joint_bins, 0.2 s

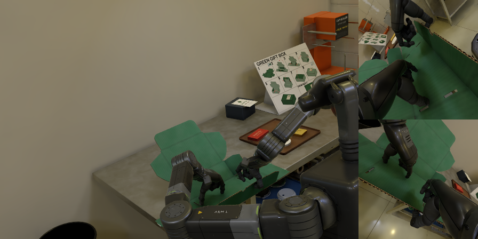R joints 121 18 -110 116 64 -77 106, 476 -11 47, 2 0 -100, 100 -5 2, 31, tips 15 15 108, 16 78 108, 6 44 75, -10 40 66, -22 39 60. L joints 89 36 -77 82 105 -65 -55, 568 97 16, 15 -1 -99, 4 100 0, 58, tips 15 4 124, 14 -96 125, 6 -44 74, -10 -40 66, -21 -39 59. Torso joints 181. Base. Camera -532 926 914, 77 -51 -38, -60 -79 -14

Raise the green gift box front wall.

125 129 128 110 130 136 111 78 128 128 128 128 128 128 128 128 128 128 128 128 128 128 128 128 128 128 128 128 128 128 115 128 128 128 128 128 128 128 128 128 128 128 128 128 128 128 128 128 128 128
